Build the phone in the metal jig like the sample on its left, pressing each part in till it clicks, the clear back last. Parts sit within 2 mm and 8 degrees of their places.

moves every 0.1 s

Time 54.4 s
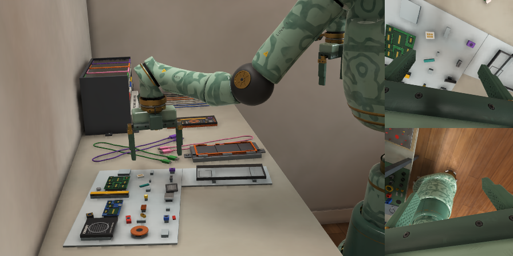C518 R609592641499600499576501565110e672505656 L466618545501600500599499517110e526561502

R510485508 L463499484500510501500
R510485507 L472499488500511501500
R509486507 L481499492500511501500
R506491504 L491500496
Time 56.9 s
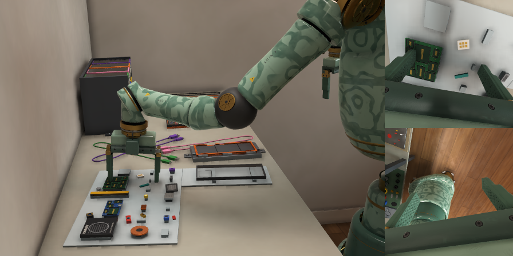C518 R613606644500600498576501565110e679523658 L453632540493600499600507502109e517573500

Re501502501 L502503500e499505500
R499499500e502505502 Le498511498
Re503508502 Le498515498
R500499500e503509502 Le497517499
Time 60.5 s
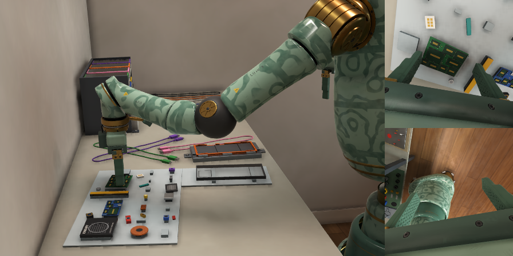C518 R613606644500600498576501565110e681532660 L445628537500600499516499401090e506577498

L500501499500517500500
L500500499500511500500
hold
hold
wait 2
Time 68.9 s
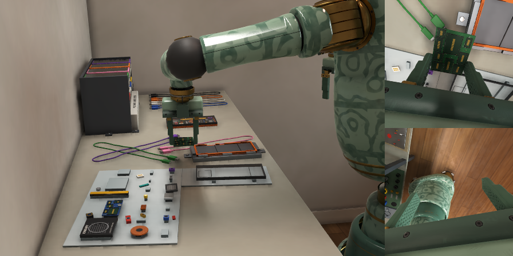C518 R613606644500600498576501565110e681532660 L488619573499600500600501504057e492546502

L536508531500497500500
L531511526501497499500
L521513517501497499500
L512513509501497500500
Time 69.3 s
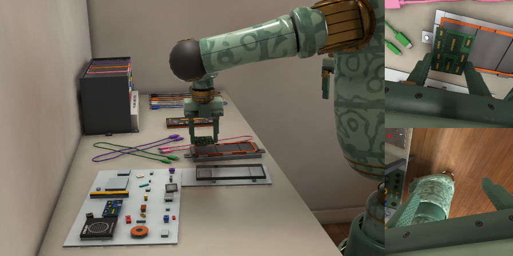C518 R613606644500600498576501565110e681532660 L501623584499600500600501509057e493549514

L506508504
hold
hold
hold
hold
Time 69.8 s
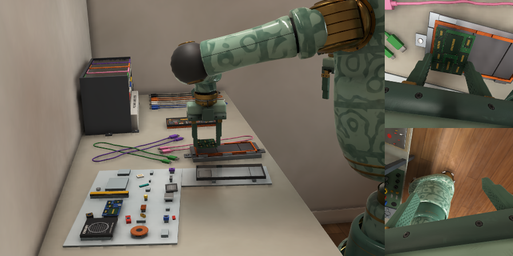C518 R613606644500600498576501565110e681532660 L503626585499600500599501510057e493551516

L500503500500501500500
L500507500
L500508500500501500500
L500506499
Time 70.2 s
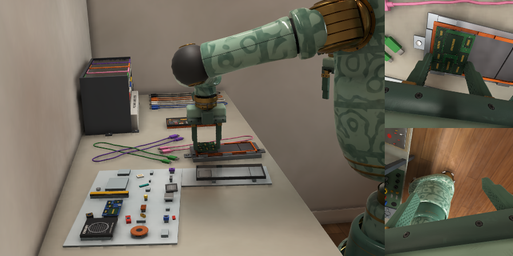C518 R613606644500600498576501565110e681532660 L502628585499600500600501509057e494552516

L500503499
L500501500
hold
L501500500500500500510
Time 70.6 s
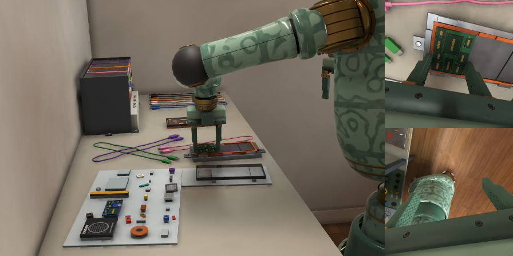C518 R613606644500600498576501565110e681532660 L502629585499600500600501509060e494553516

L501500500500500500508
hold
L500498499
L500496500
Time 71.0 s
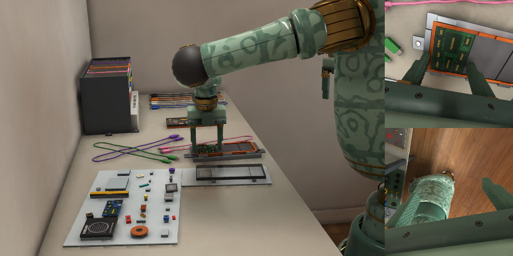C518 R613606644500600498576501565110e681532660 L502629585499600500600501509065e494553516

L499496507500499500500
L499498513
L499499510
hold
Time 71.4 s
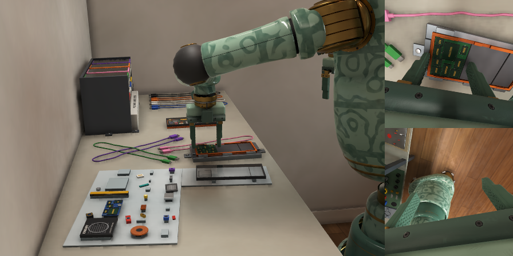C518 R613606644500600498576501565110e681532660 L502628589499600500600501510065e495552520

hold
L500500499500500500460
L501500500500500500460
L501500500500500500469
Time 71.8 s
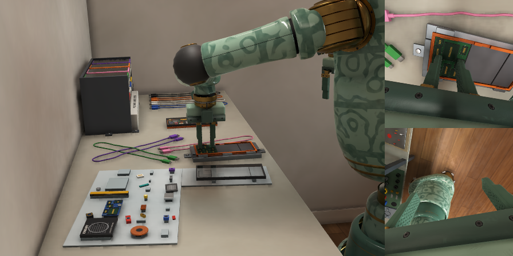C518 R613606644500600498576501565110e681532660 L502628589499600500600501510025e495552520

hold
hold
L500502499
L500504499
L500506500
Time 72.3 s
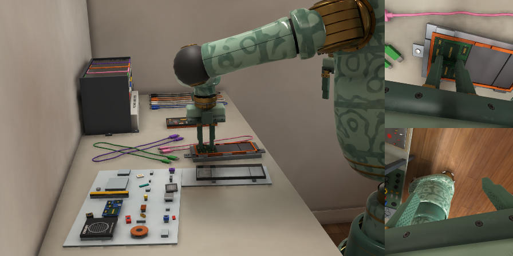C518 R613606644500600498576501565110e681532660 L502629589500600500600500510022e495553520

L500507500
L500509500
L500511499
L500511499
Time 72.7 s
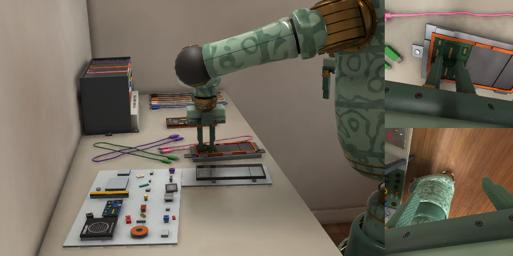C518 R614606644500600499576501565110e681532660 L502630589499600500600501510022e495554520

hold
hold
L500505500
L500499500
L500494500
